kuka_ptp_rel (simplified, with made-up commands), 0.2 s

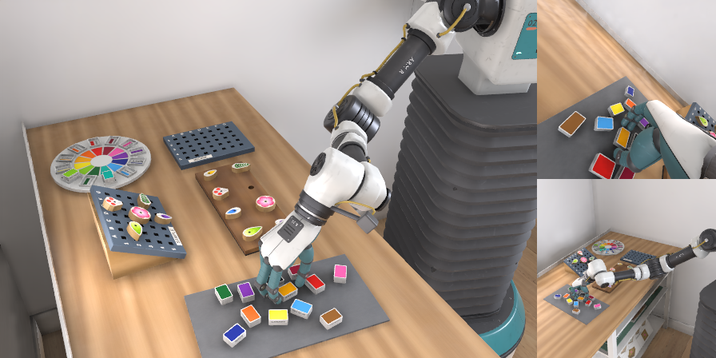R joints 25 45 80 13 -80 54, 487 -615 23, 0 0 -100, 47 -88 0, 40, tips 15 19 124, 24 75 125, 6 75 125, -10 40 66, -22 39 60. Torso joints 274. Base. Camera 1093 -733 703, -80 11 -58, 13 99 1

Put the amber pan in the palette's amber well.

GRIP(31.8)
SET_thumb({thumb_x -0.1, thumb_y 5.3, thumb_z 0.0})
SET_index({index_x 0.0, index_y -4.1, index_z 0.0})
SET_middle({middle_x 0.0, middle_y -5.3, middle_z 0.7})
